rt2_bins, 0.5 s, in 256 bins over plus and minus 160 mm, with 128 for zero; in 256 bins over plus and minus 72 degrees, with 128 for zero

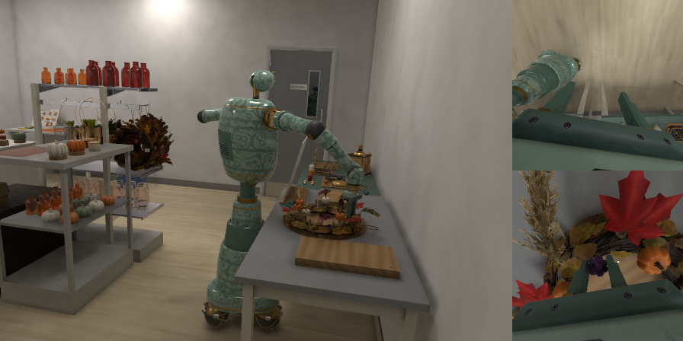R 235 -651 88, 0 0 -100, -96 -27 0, 31. L 195 500 324, 0 0 -100, 83 55 0, 80. Base. Camera -1073 -1949 683, 49 85 -22, 87 -49 4

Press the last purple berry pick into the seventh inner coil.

0 128 128 128 128 128 128 157 128 128 128 128 128 128 70 128 128 128
